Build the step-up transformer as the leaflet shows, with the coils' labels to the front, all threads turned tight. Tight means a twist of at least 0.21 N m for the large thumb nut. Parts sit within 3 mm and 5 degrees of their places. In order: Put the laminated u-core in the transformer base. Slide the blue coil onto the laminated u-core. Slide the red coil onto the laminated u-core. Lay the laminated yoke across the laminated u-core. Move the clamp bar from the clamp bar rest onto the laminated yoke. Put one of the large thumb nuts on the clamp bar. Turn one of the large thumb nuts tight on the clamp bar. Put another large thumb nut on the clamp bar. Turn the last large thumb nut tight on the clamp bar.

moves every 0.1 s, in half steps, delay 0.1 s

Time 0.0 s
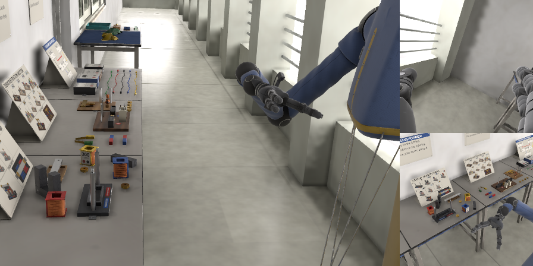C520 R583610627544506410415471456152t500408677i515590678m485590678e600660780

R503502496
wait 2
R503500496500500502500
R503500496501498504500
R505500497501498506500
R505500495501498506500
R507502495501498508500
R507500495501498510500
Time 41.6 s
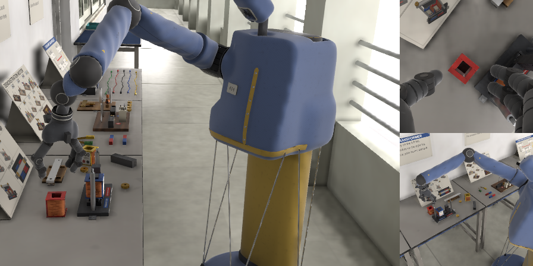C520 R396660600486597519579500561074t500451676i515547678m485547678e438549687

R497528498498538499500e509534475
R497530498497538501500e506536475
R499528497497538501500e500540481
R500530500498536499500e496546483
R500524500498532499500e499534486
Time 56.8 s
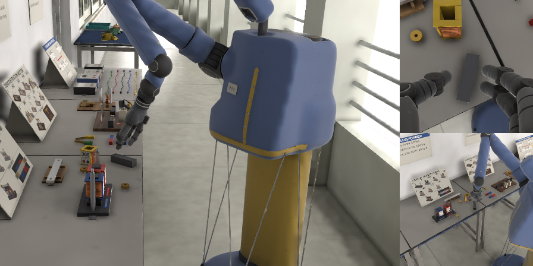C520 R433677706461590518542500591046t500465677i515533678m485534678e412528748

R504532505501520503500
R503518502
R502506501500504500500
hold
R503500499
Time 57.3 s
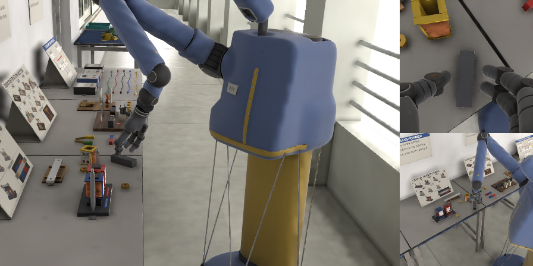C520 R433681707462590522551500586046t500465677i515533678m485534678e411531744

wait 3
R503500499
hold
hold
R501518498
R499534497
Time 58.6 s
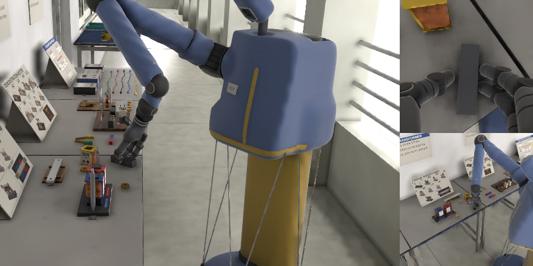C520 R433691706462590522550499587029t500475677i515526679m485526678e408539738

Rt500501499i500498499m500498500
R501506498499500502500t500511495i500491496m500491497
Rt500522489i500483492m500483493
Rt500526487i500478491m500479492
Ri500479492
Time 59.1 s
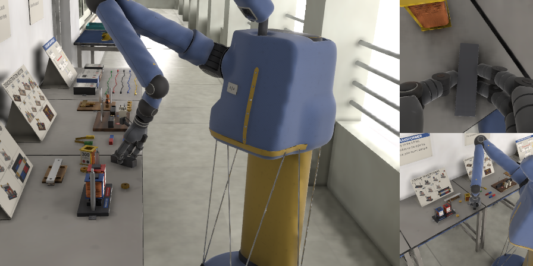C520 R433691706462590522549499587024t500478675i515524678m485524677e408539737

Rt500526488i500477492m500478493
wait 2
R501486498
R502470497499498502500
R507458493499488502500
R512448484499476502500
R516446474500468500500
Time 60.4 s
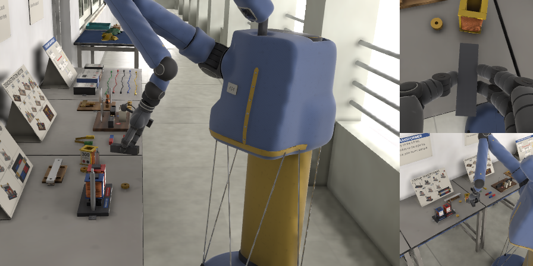C520 R437672693456590504507500600024t500478675i515524678m485524678e415524745

R510462450499462502500i500477491m500477491e506482525
R509464447499462502500e502486527
R509468447500462500500e498490529
R509468444498460499500e495494535
R506470445498460499500e490500536
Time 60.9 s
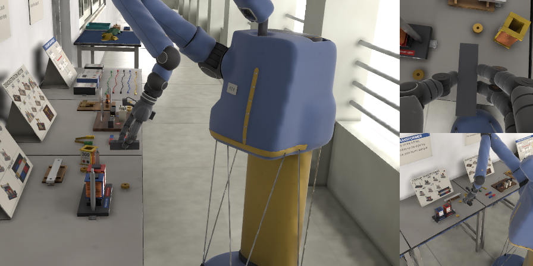C520 R438664680457590490475499597024t500478675i515524678m485524678e416520750

R506472445498462499500e489506533
R504474444500462500500e486510531
R503476441500460500500e483512532
R502478440498460499500e482516533
R499478441497460501500e482518533
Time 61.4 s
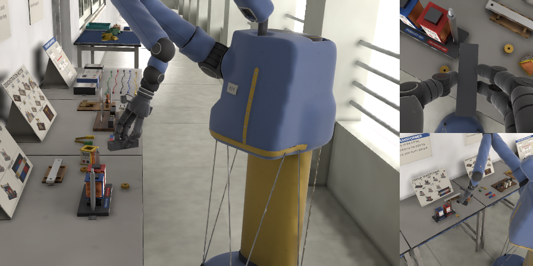C520 R439657665464590476442499582024t500478675i515524678m485524678e413522756

R496480441497462501500e480522532
R496482441498462499500e478524529
R493484442498462499500e479524527
R490484440498460499500e479526522
R488488439498460499500e480528518
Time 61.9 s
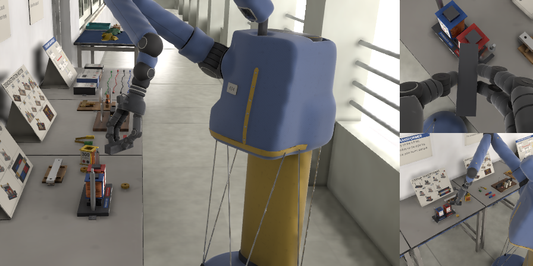C520 R437653648475590464417499556024t500478675i515524678m485524678e408528761

R486488439498460499500e479530515
R482492442498462499500e481532512
R476496443498462499500e481530507
R471502447497460501500e481532505
R466506453497460501500e481534505
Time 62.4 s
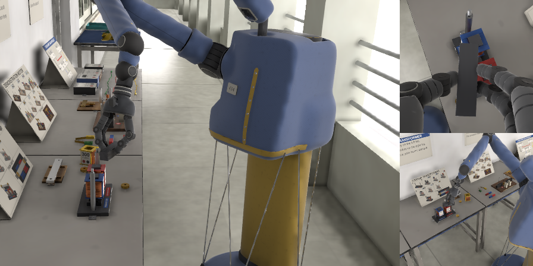C520 R431652632490590458403500523024t500478675i515524678m485524678e404535762

R458516465498462499500e480538506
R456524476498464499500e481536507
R466526491498470499500
R478520501498478499500
R491508504
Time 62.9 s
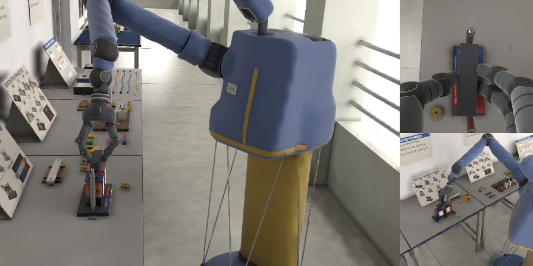C520 R421658625504590456400500491024t500478675i515524678m485524678e399543764

R498500503499498502500
hold
R504496500
hold
hold
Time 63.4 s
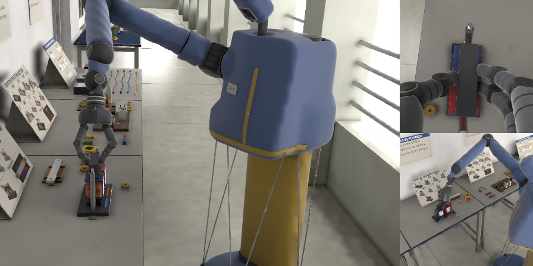C520 R420659625505590456401500488024t500478675i515524678m485524678e399543764

R503504502
R505512503502502501500t500525489m500476490
R505514503
R504512500
R502510501
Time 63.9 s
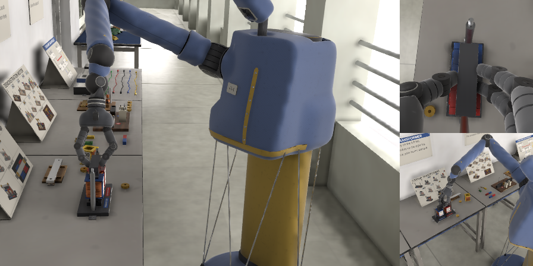C520 R421662625504590457401500489024t500478675i515524678m485524678e399544763

R502508501
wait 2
R503510499t500520492i500483494m500483494
R503508499t500507498i500494499m500494499
Rt500499500i500501500m500501500
Rt500498500i500502500m500502500
Rt500497500i500503500m500503500
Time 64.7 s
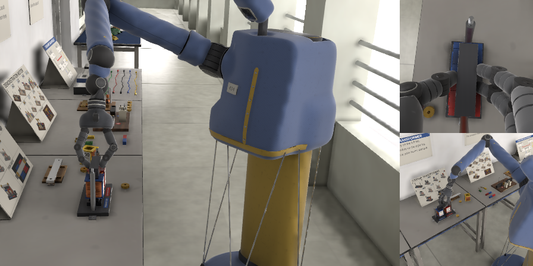C520 R421663625504590456401499489027t500475676i515525678m485524678e399545762

Rt500497500i500504500m500504500
Rt500494500i500505500m500505500
hold
R503498502
hold
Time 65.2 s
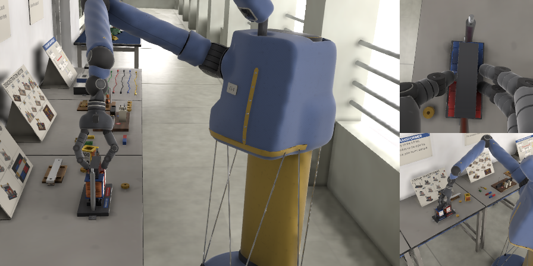C520 R421663625504590457401500489039t500469676i515530678m485530678e398545762

R503500502
hold
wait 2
R503476499t500498500i500502500m500502500
R503452499500502500500
R503446502502512501500i500501500e516464508
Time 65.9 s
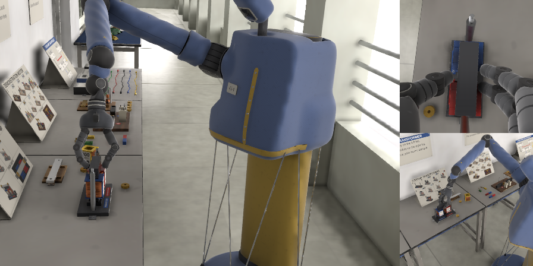C520 R421660625504590457401500489042t500467676i515531678m485531678e399543764

R501454506504522500500
R494466510504530500500
R486476515504536500500
R482484522507538500500
R483490525507538500500
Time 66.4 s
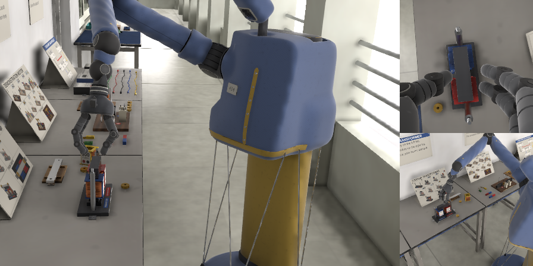C520 R418650628494591460401500514044t500466676i515532678m485532678e403536764

R482494526506538499500
R480498525506538499500e510484492
R478500524506538499500
R480500525507538500500
R479502527506538499500
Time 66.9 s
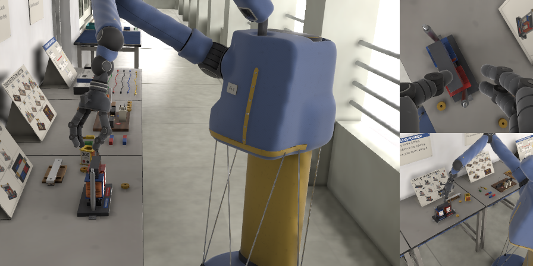C520 R411649635484593468412501548044t500466676i515532678m485532678e405532763

R480504525506538499500
R480506525506538499500
R479506522506538499500
R478506524505538496500e504498486
R478508524505538496500
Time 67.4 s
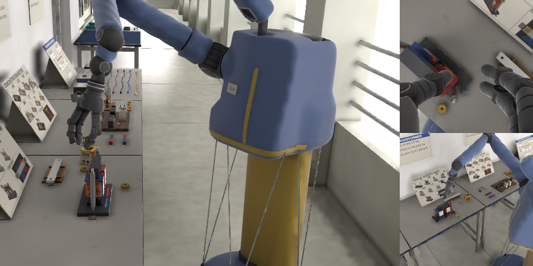C520 R405650642477595479434500575044t500466676i515532678m485532678e406532760

R480508525505538496500
R480510525504538498500
R478510524502538497500
R478512524503538495500
R478512524503538495500
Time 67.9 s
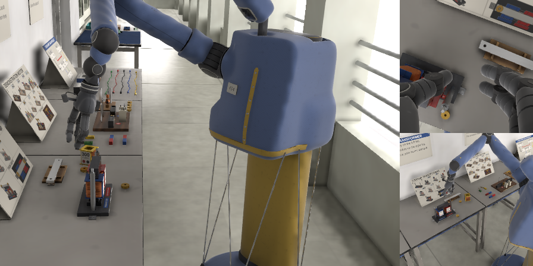C520 R398653649476597490464500593044t500466676i515532678m485532678e405534759

R479512522502538497500e496510495
R480514525502538497500e495510497
R480514525500538496500e493514500
R478514524500538496500
R480516525501538494500
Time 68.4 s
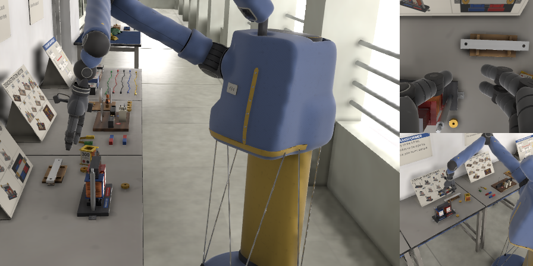C520 R391657657479598500503500600044t500466676i515532678m485532678e403537759

R480516521500536496500
R479516522500538496500
R481518523499538494500
R481518523499538494500
R481520523498538496500e488520512
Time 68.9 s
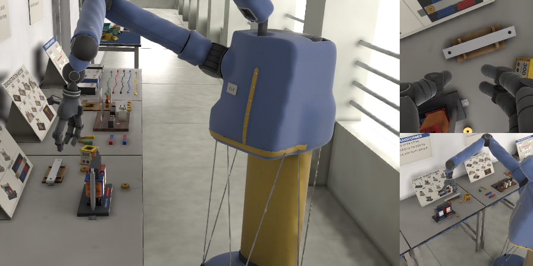C520 R386661663485599505534500594044t500466676i515532678m485532678e399544762

R482520522498538496500
R482520522498538496500
R482522522498536496500
R480522521498538496500
R482524522498538496500
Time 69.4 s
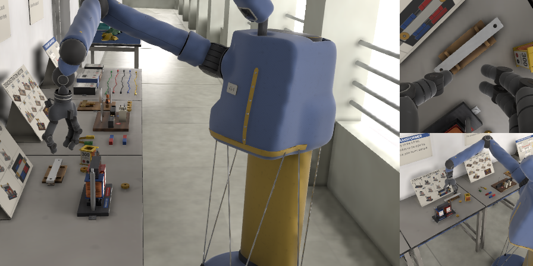C520 R380667669492599507564500577044t500466676i515532678m485532678e396550767

R483526520495538497500
R484526518495536497500
R487526518497536498500e489524521
R487528518497538498500e489524521
R488528516494538499500e489528526
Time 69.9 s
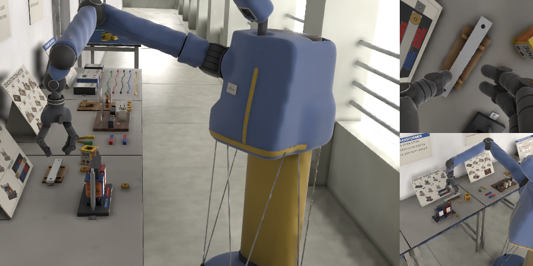C520 R375674674497600506587499550044t500466676i515532678m485532678e392557773

R488530516494538499500
R491532515496536500500
R493530512496534500500
R496526507496528500500
R500520504496520500500
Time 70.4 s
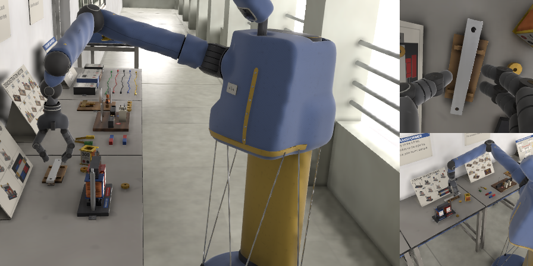C520 R372681677500600501598500519044t500466676i515532678m485532678e390565779

R502510501497512501500
hold
hold
hold
R501518506
R499536509t500503500i500496500m500497500
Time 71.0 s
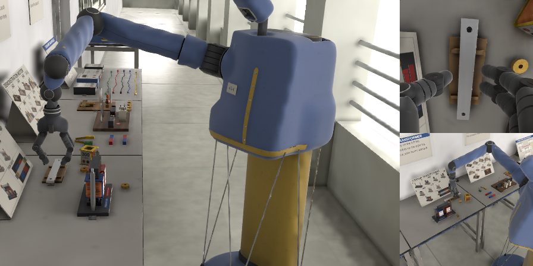C520 R372684678500600500599500511044t500466676i515532678m485532678e389567781

R500538507t500511500i500488500m500489500
R502526501500500500500
R503512499t500511500i500488500m500489500e499504490
R503504499t500502500i500498500m500499500e501494494
Rt500512495i500491496m500492497e500500496
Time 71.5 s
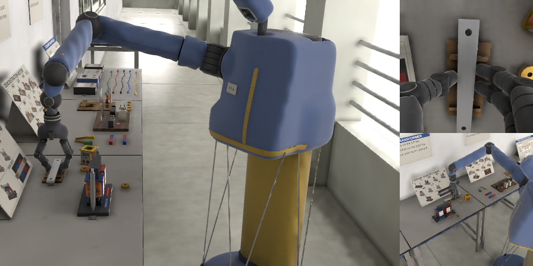C520 R371690679500600500599500511025t500475677i515522679m485523678e389569780

Rt500523489i500483492m500484493
Rt500528487i500479491m500480492
Rt500526488m500480492
Rt500527488i500478491m500479492
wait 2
R503484499
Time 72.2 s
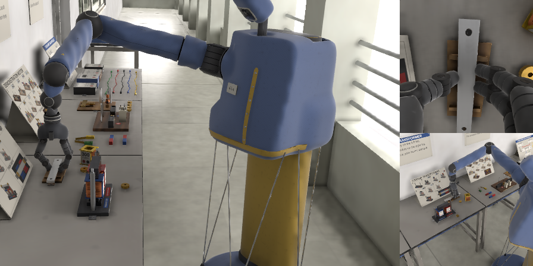C520 R371691679500600500599500511022t500478675i515521677m485522677e388570780

R503466499
R505446496
R512432488
R523420474e512458481
R534416460e521434461
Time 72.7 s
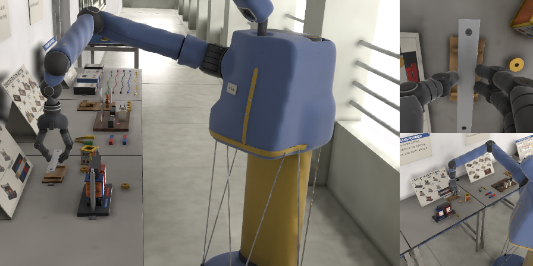C520 R373676676500600500599500511022t500478675i515521677m485522677e390562780

R545422446e528426447
R553432436e526442443
R558444432e519464439
R560454429e526456431
R565462425e534448425
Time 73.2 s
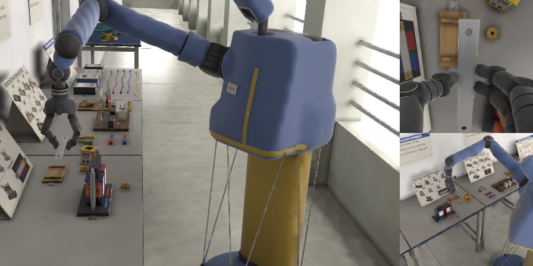C520 R388658658500600500599500511022t500478675i515521677m485522677e397547765

R567466422e533460424
R567472421e527480425
R567478421e524490426
R566486423e524494426
R562490426
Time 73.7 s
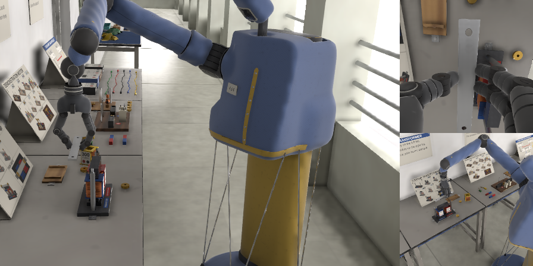C520 R404652639500600501599500511022t500478675i515521677m485522677e405540745

R554496439
R540500459
R520502479
hold
hold
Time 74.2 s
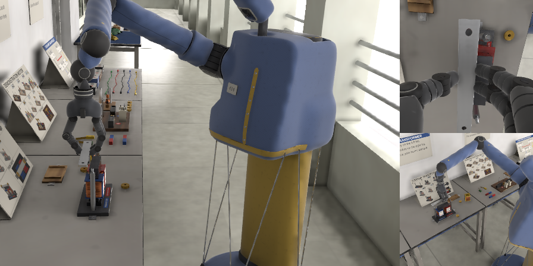C520 R412652629500600500599500511022t500478675i515521677m485522677e408540736

hold
R523502498
R542506497497502501500
R542510497
R529514499498502499500
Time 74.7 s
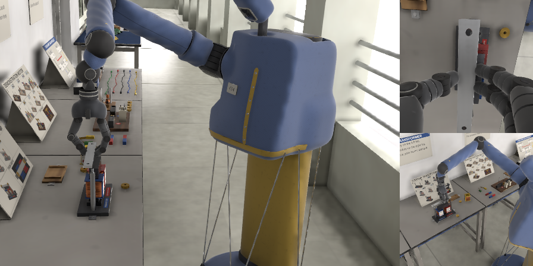C520 R418653628500600499599500510022t500478675i515521677m485522677e408541736

R517516499
R509514501
hold
hold
R503500499
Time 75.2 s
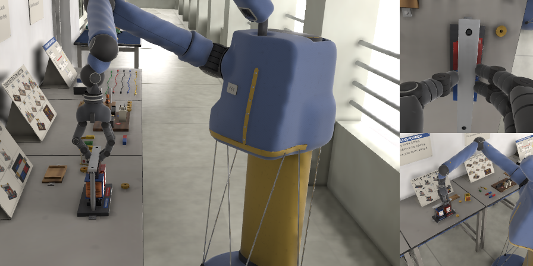C520 R420656629501600499600499510022t500478675i515521677m485522677e407543735

hold
R503500499
R503504499
R502510501
R502514501
R503512499
hold
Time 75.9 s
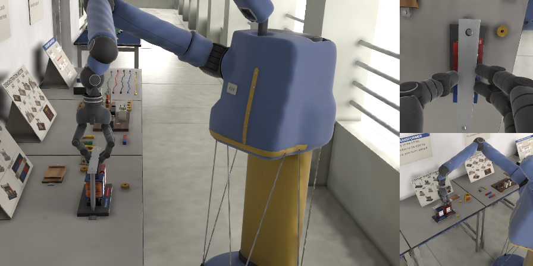C520 R420658629501600499600499510022t500478675i515521677m485522677e407544735

hold
hold
R504502500e505494496
R505502503e504494498
R502500501
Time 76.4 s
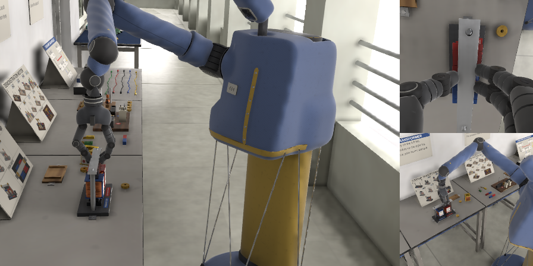C520 R420658629501600499600499510022t500478675i515521677m485522677e407543735

R496500500499502502500
R501500498499500502500
R508502498
R504502498t500526488i500478492m500478491
R496500495500502500500
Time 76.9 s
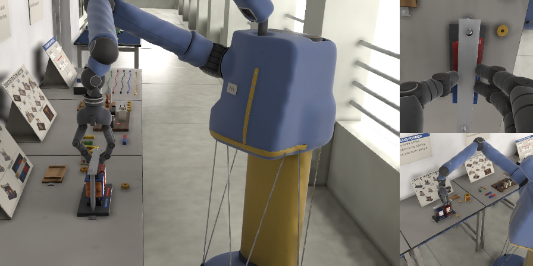C520 R420658629500600499600500510022t500478675i515522677m485522677e407543735

R498502499
R503504499500500500500
R504504500
hold
hold
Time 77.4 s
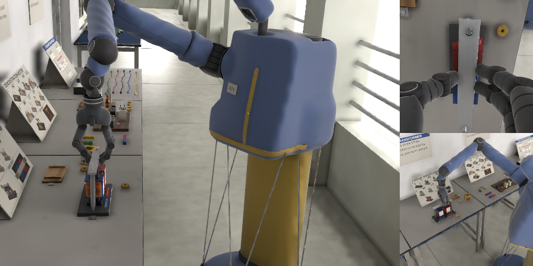C520 R420659629501600499600499509022t500478675i515522677m485522677e407544735

R503504499t500520492i500483495m500483494
Rt500511497i500490498m500490498
Rt500485507i500512504m500512504
Rt500454508i500540506m500549506
Rt500438502i500563501m500561502
Rt500448496i500546499m500546498
Rt500472494i500528495m500526494
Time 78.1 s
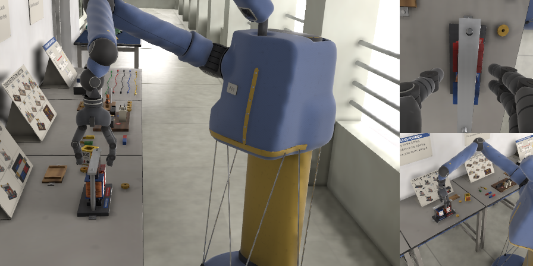C520 R420659628501600499600499509120t500428683i515569684m485572684e407544735

Rt500487495i500515495m500513495
Rt500493497
R503496499t500501498i500500498m500499498
R503478499502498501500t500511500i500489500m500488500
R502458501502494501500t500512500i500488500m500488500
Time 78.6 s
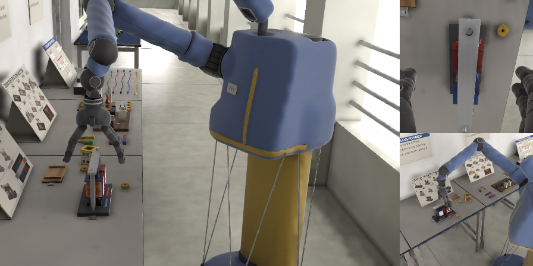C520 R419657628501600499600499510148t500413677i515583679m485584678e408543735

R502450504500484500500t500512500i500489500m500488500
R501456510500472500500t500508499i500490499m500489499
R497462517500464500500t500506500i500489500m500488500
R494468522500462500500t500505500i500489500m500488500e510468522
R491474530500462500500t500507500i500488500m500487500
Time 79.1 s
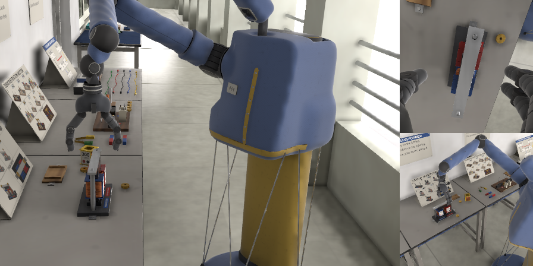C520 R419647631501600499595500531118t500426677i515567678m485566678e410535740

R489480538500464500500t500508500i500489500m500488500
R487492541500464500500t500509499i500489500m500488500
R485498543502462501500t500509500i500488500m500488497
R487504541502462501500t500509500i500488496m500488493
R488506539500462500500t500509500i500488490m500487487
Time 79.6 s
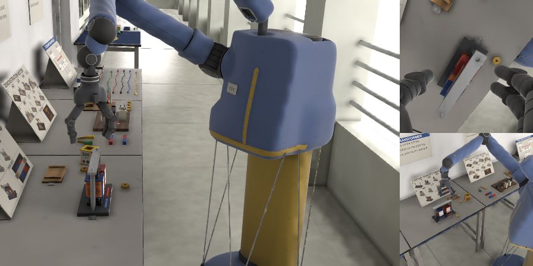C520 R414644641501600499578500562088t500439677i515550678m485547676e409531750

R488510539500464500500t500510500i500487483m500487485e496492533
R487514541500464500500t500510499i500489486m500489489
R488516539500462500500t500512493i500491492m500497495
R489518538500462500500t500512487i500497498m500498499
R489518538502462501500t500512484i500498500m500499500
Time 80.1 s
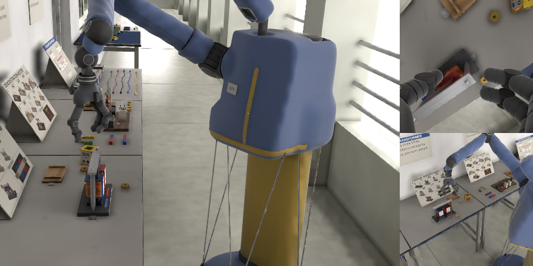C520 R410647653501600499549500587051t500458670i515531661m485532660e407530759

R489520538502464501500t500511490i500499500m500499500
R490524536500464500500t500506500i500495498m500495498e496500526
R488526535500462500500t500495505i500499500m500499500e493506526
R489524533500462500500t500499498e479528530
R489526533500464500500t500501495e474538531
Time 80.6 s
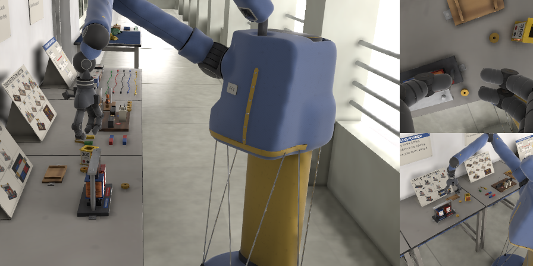C520 R406653662501600500519500598042t500464664i515529660m485529660e405532767

R489530533500464500500t500504495i500501500
R490530531500462500500t500503498
R493530531499462502500e486520522
R492532528499464502500e477538526
R492534528500464500500e478540524
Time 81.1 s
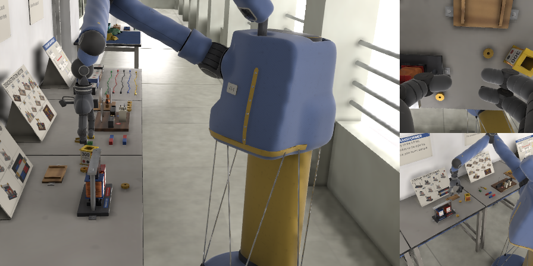C520 R403660670501600500484501599039t500468659i515530660m485529660e400539775

R492538528500462500500
R493536526500462500500
R494536525499462502500
R494538522499464502500e484538518
R495540520500464500500e480546518
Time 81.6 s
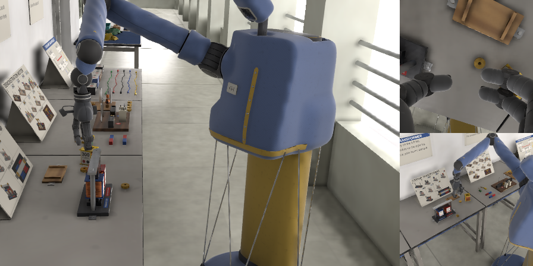C520 R400670677501600499451501587039t500468659i515530660m485529660e396546780

R495542520500462500500e484536514
R497540517499462502500
R499540513499464502500e490528508
R499542513500462500500e483548513
R498542511500464500500e484546507
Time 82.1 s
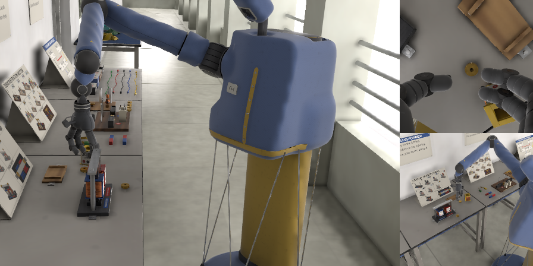C520 R398681682500600500424501565039t500468659i515530660m485529660e393556783

R499542509500466500500
R501532506499472502500
R502524504499480502500
R502512501499490502500
hold
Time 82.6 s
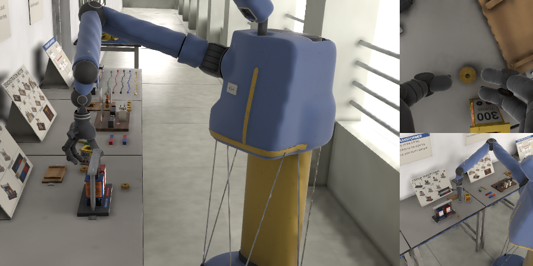C520 R398690684500600500410500544039t500468659i515530660m485529660e391560783

R503500499500500500500
hold
R502504501
R503520502
R505536503
R505536503
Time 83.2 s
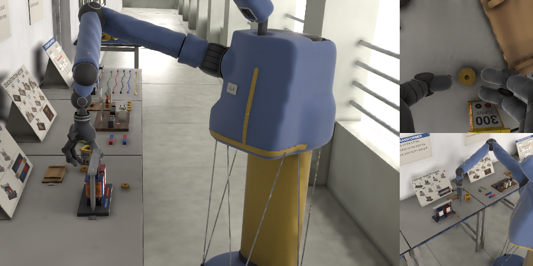C520 R398693684500600500410501543039t500468659i515530660m485529660e390563782

R502526501
R503516499
R504512500e494520501
R504510500e495518504
Rm500501501e497514501
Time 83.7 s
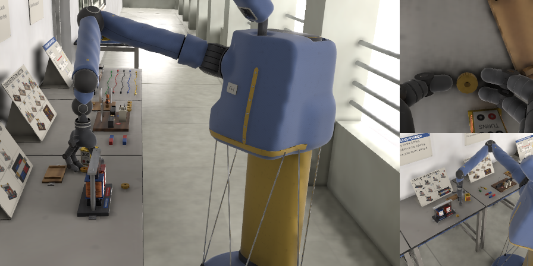C520 R398698684500600500410500543039t500469658i515530659m485530659e389566782

hold
hold
R503506502t500504501i500497501m500497501
R502502501t500512501i500489501m500489501
Ri500489501
Rt500509500i500488500m500488500
